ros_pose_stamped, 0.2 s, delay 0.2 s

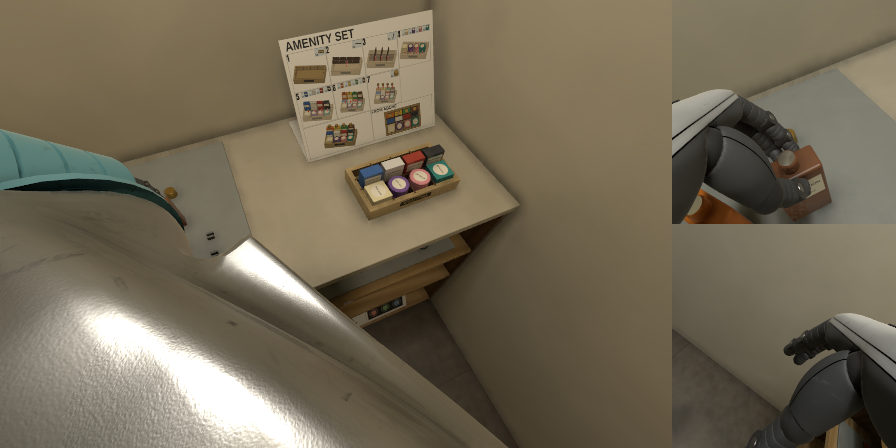R 138 -320 732, 0 0 -100, 88 -48 0, 96, tips 15 -12 123, 21 106 124, 4 106 125. L 115 587 944, 37 -14 -92, -37 -93 0, 22, tips 16 -28 124, 24 -64 125, 6 -64 126. Base. Head 40 58. Camera 86 44 1468, 40 34 -85, 65 -76 0
right_pose: {position: {x: 0.1381, y: -0.3204, z: 0.7315}, orientation: {x: -0.860, y: -0.511, z: 0.002, w: 0.000}}
right_gripper: {position: 0.0960}
right_thumb: {thumb_x: 0.0150, thumb_y: -0.0120, thumb_z: 0.1231}
right_index: {index_x: 0.0212, index_y: 0.1056, index_z: 0.1242}
right_middle: {middle_x: 0.0041, middle_y: 0.1063, middle_z: 0.1253}
left_pose: {position: {x: 0.1154, y: 0.5872, z: 0.9442}, orientation: {x: 0.961, y: -0.184, z: 0.201, w: 0.036}}
left_gripper: {position: 0.0216}
left_thumb: {thumb_x: 0.0156, thumb_y: -0.0277, thumb_z: 0.1240}
left_index: {index_x: 0.0239, index_y: -0.0643, index_z: 0.1249}
left_middle: {middle_x: 0.0063, middle_y: -0.0643, middle_z: 0.1255}
base: {forward: 0.0000, left: 0.0000, turn_left: 0.000}
head: {pan: 0.702, tilt: 1.016}

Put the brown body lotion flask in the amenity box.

right_pose: {position: {x: 0.1383, y: -0.3203, z: 0.7317}, orientation: {x: -0.860, y: -0.511, z: 0.002, w: 0.000}}
left_pose: {position: {x: 0.1538, y: 0.5719, z: 0.9756}, orientation: {x: 0.961, y: -0.184, z: 0.201, w: 0.036}}
left_gripper: {position: 0.0067}
left_thumb: {thumb_x: 0.0166, thumb_y: -0.0476, thumb_z: 0.1183}
left_index: {index_x: 0.0227, index_y: -0.0561, index_z: 0.1224}
left_middle: {middle_x: 0.0058, middle_y: -0.0536, middle_z: 0.1215}
base: {forward: 0.0000, left: -0.0001, turn_left: 0.000}
head: {pan: 0.699, tilt: 1.015}
